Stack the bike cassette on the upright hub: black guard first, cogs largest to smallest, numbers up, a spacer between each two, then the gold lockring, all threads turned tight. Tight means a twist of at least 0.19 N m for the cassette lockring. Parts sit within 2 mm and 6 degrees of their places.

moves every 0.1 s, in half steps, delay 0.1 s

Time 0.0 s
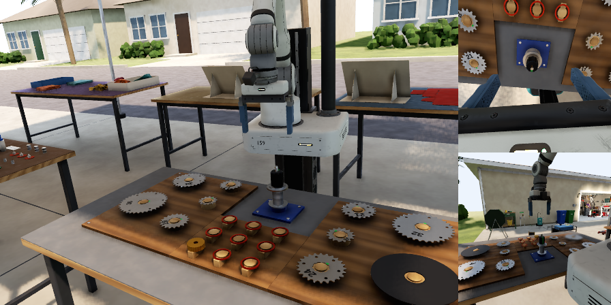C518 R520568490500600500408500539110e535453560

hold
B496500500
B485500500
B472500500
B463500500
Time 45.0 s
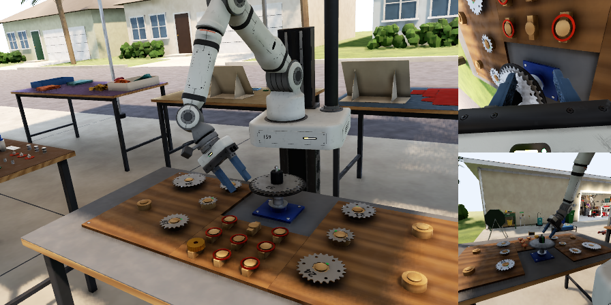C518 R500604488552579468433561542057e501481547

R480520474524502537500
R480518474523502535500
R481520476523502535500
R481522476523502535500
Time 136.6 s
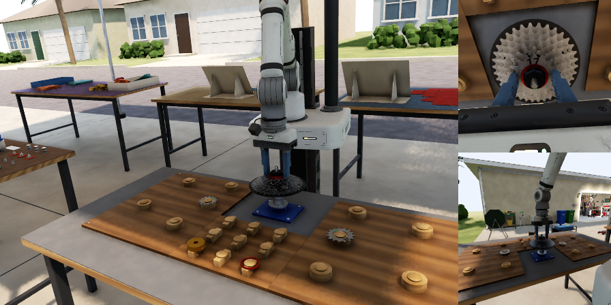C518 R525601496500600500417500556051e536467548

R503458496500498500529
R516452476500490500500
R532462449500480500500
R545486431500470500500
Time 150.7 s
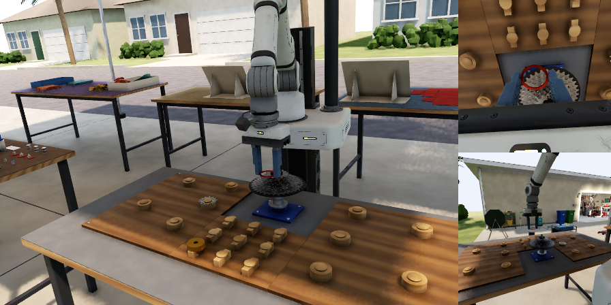C518 R518591476500600500417500556042e534471543

R529506586
R523516565
R515520542
R508514520
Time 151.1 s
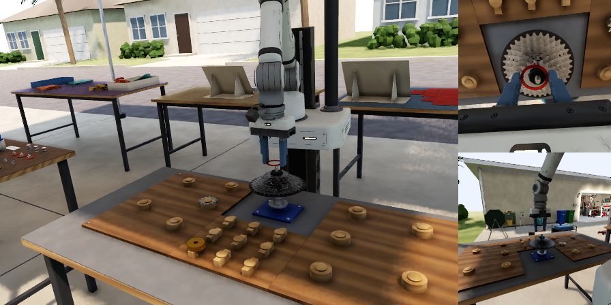C518 R524592493500600500417500556042e537464553

hold
R500500500
hold
hold
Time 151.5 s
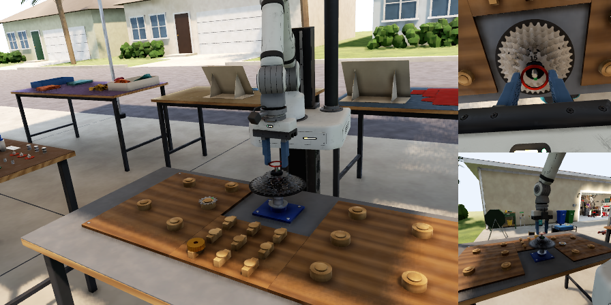C518 R525594496500600500417500556042e537464553

R498510501
R498520501
R500524500
R500522500
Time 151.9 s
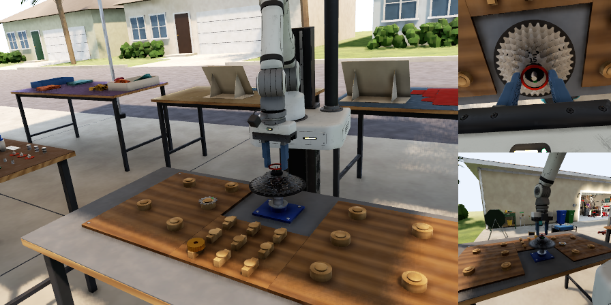C518 R525597496500600500417500556042e537465552

R501516502
R500512500
R500508500
R500506500
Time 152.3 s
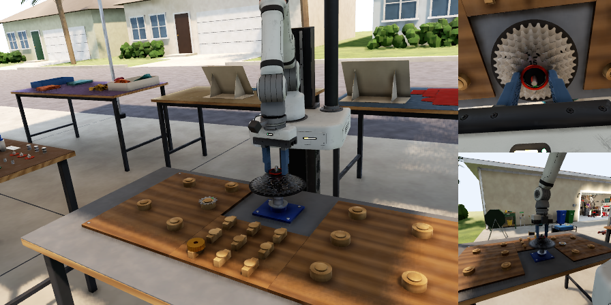C518 R525600496500600500417500556042e536466549

hold
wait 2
R500500500500500500510
R500500500500500500509
hold
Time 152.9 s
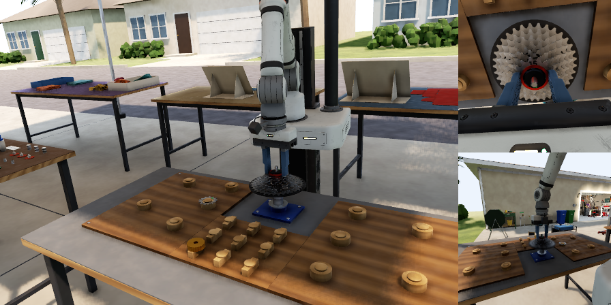C518 R525600496500600500417500556042e536467549

hold
hold
hold
R500490500
R500472500
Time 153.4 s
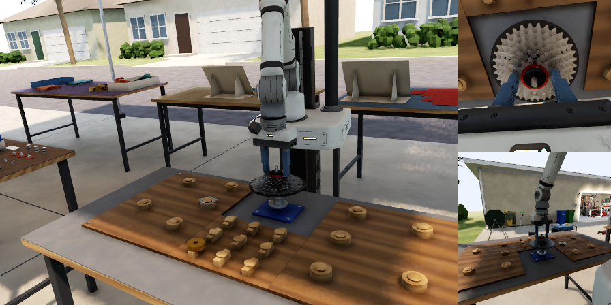C518 R525600496500600500417500556051e536467549

R487454505500502500521
R461446512
R429458519500504500500
R406480523500506500500
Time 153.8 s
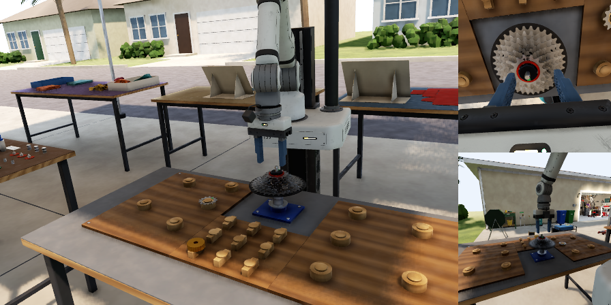C518 R520592497500600500418500557063e536463554

R394504526500508500500
R392520527500510500500
R395532528500510500500
R399542526501510502500
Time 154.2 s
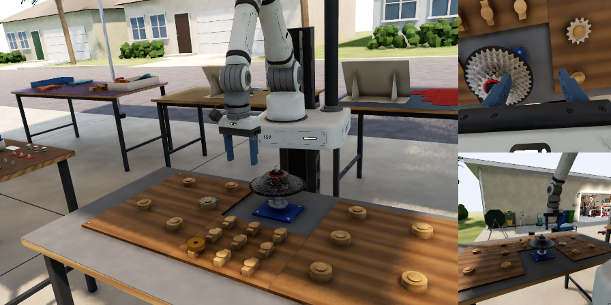C518 R500593503501600500421501562072e526463557

R404554523501508502500
R413564523501508502500
R426572519499508503500
R443576516499508503500
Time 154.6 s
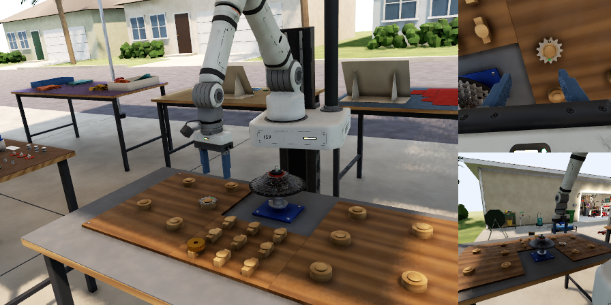C518 R481604507501600500425500566072e513470553

R463572511
R480560506500502500500
R492540502
hold
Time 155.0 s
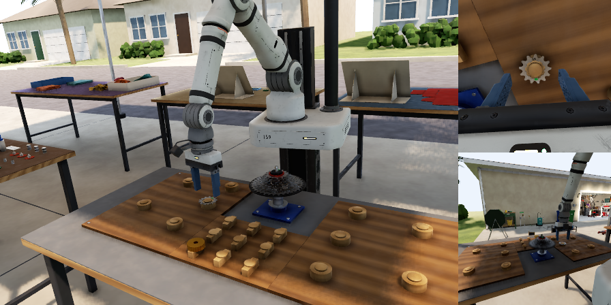C518 R474617509500600500427500569072e504479548

R500502500
hold
hold
R502510499500498500500
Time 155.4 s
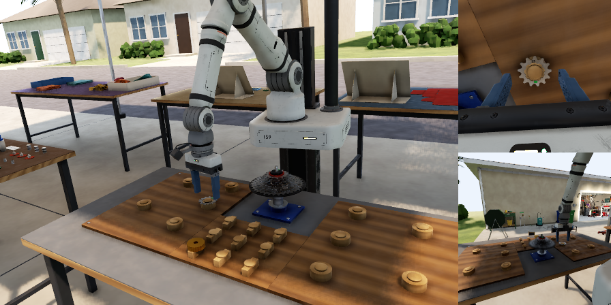C518 R474618509500600500427500569072e503481547

R503522501
R501528502500498500500
R500524500
R500514500
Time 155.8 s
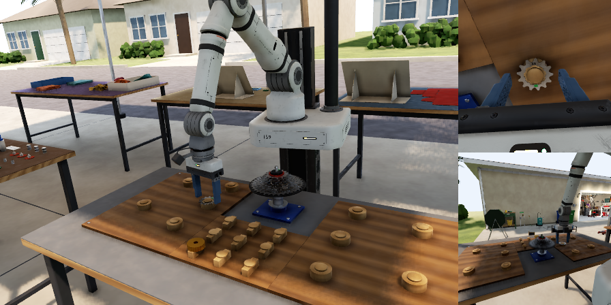C518 R474623509500600500426500568072e502483545

hold
hold
R501500502500500500460
R501500502500500500460
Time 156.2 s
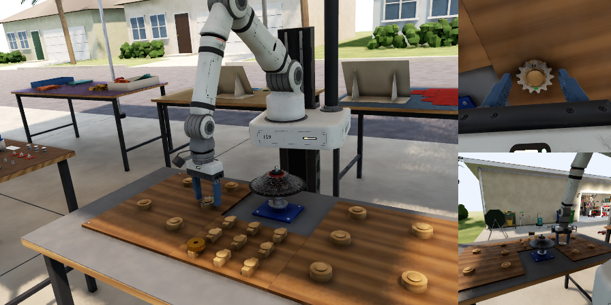C518 R474624509500600500426500568072e501484544

R500500500500500500460
R500498500500500500460
R500498500500500500490
R500500500500500500490
R500500500500500500490
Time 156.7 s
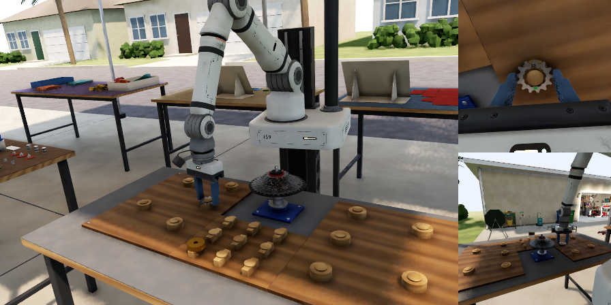C518 R474624509500600500426500568055e501484544

hold
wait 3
R500492500
R500480500
R504456500500498500500
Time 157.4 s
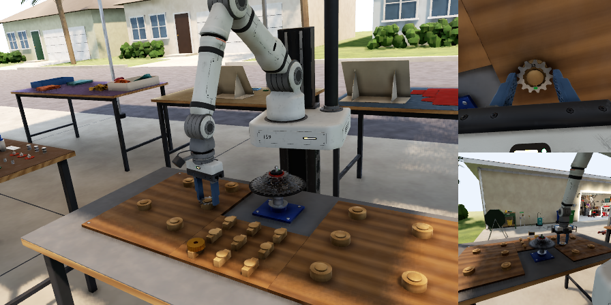C518 R474624509500600500426500568055e501484545

R512436498
R529416491500496500500
R550410487500494500500
R569414482500490500500
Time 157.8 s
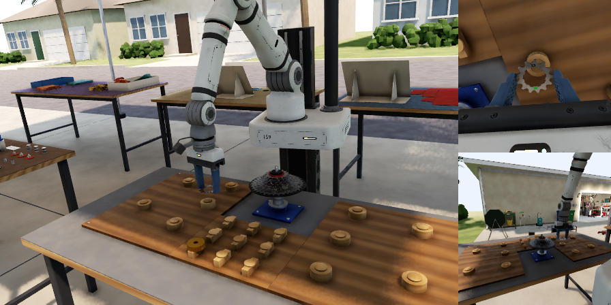C518 R477612508500600500425500567055e507476549

R585426478502490499500
R597440474502492499500
R603452473499492498500
R608464473499492498500
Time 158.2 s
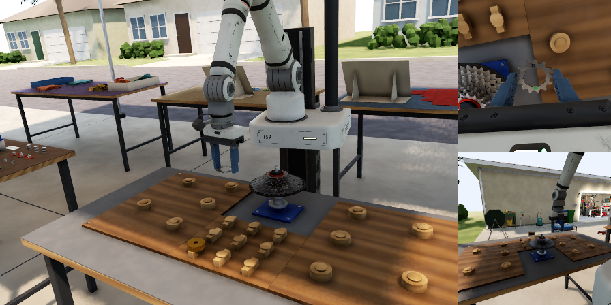C518 R493597504499600500421499562055e521466555

R609474472499492498500
R605488472500494500500
R596500477500494500500
R572514482
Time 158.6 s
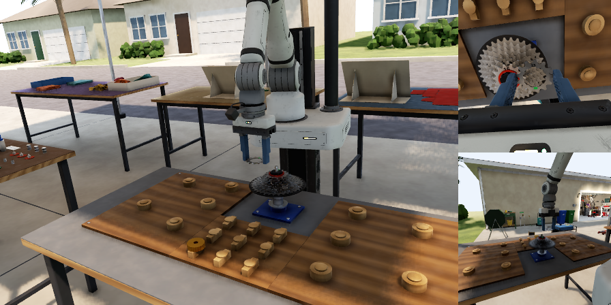C518 R514591499499600500418499558055e532463556

R545520487
R521518493501500497500
hold
hold
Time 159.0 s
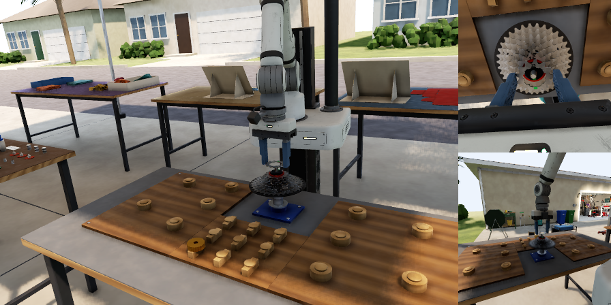C518 R525594496500600500417500556055e537464553

hold
hold
R501514502
R502528504500498500500
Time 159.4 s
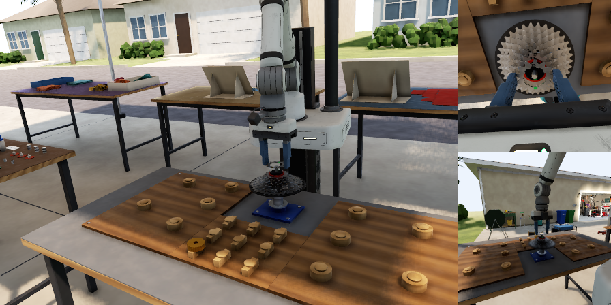C518 R525595496500600500417500556055e537464553

R501530502
R500518500
R500508500
R501506502
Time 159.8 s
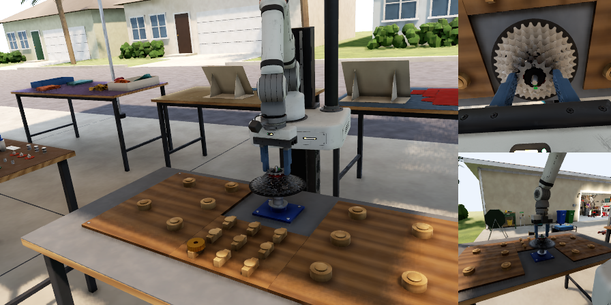C518 R525599496500600500417500555055e536466550

R500506500
hold
hold
hold
R501500502498500501510
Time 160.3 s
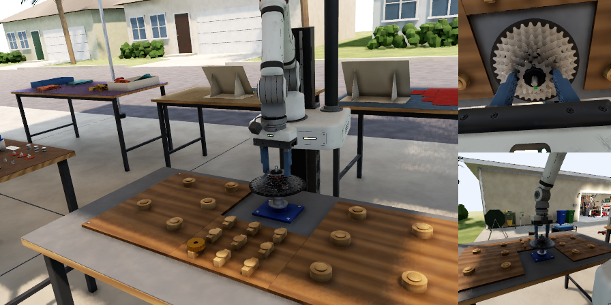C518 R525600496500600500417500555055e536467549

R501500502498500501509
R500500500500500500500
hold
hold
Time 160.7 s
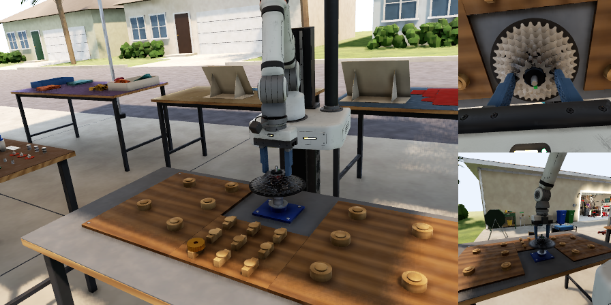C518 R525600496500600500417500555064e536467549

hold
R501490502
R501472502
R485464488500500500493
